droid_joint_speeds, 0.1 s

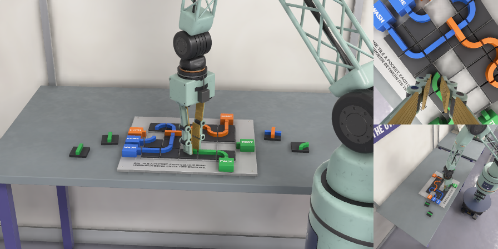R joints 45 41 126 0 13 0, 462 -426 46, 0 0 -100, -69 -72 0, 25. Torso joints 164. Base. Camera 355 1166 926, 7 -89 -45, -100 -8 0

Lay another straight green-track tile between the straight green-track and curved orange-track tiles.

[0.00, -0.11, 0.01, 0.00, 0.10, 0.00, 0.86, 0.000, 0.000, 0.000, 0.00]
